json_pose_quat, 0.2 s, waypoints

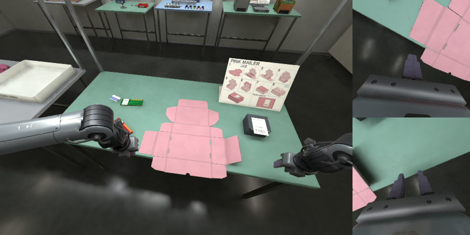R 488 -429 111, 20 -6 -98, -28 -96 0, 34. L 455 241 141, 18 0 -98, 26 -97 5, 0. Base. Head 8 52. Camera 234 10 712, 61 8 -79, 14 -99 0
{"right": {"position": [0.488, -0.429, 0.111], "rotation": [0.017, 0.985, -0.140, 0.103], "gripper": 0.034}, "left": {"position": [0.455, 0.241, 0.141], "rotation": [0.014, 0.987, 0.131, 0.089], "gripper": 0.000}, "base": [0.000, 0.000, 0.000], "head": [0.138, 0.909]}

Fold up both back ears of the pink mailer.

{"right": {"position": [0.505, -0.415, 0.108], "rotation": [0.014, 0.986, -0.127, 0.107], "gripper": 0.029}, "left": {"position": [0.477, 0.236, 0.135], "rotation": [0.014, 0.988, 0.123, 0.097]}}
